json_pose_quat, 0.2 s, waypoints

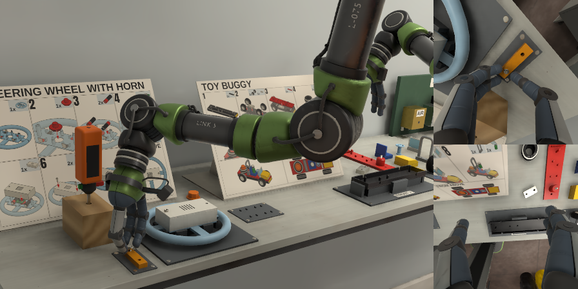R 618 -139 193, 14 5 -99, 30 -95 0, 126, tips 0 -75 146, 12 74 147, -12 74 147. L 298 537 25, 5 -3 -100, -80 60 -5, 14, tips 0 16 146, 12 -15 146, -12 -14 147. Base. Camera -691 721 524, 90 -32 -28, -31 -95 7
{"right": {"position": [0.618, -0.139, 0.193], "rotation": [0.012, -0.985, -0.153, -0.073], "gripper": 0.126, "thumb": [0.000, -0.075, 0.146], "index": [0.012, 0.074, 0.147], "middle": [-0.012, 0.074, 0.147]}, "left": {"position": [0.298, 0.537, 0.025], "rotation": [0.014, -0.446, 0.895, -0.024], "gripper": 0.014, "thumb": [0.000, 0.016, 0.146], "index": [0.012, -0.015, 0.146], "middle": [-0.012, -0.014, 0.147]}, "base": [0.000, 0.000, 0.000]}

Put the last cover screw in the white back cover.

{"right": {"rotation": [0.013, -0.985, -0.153, -0.073]}, "left": {"position": [0.295, 0.537, 0.026], "rotation": [0.011, -0.544, 0.838, -0.022], "thumb": [0.000, 0.017, 0.146], "index": [0.012, -0.014, 0.146], "middle": [-0.012, -0.015, 0.147]}}
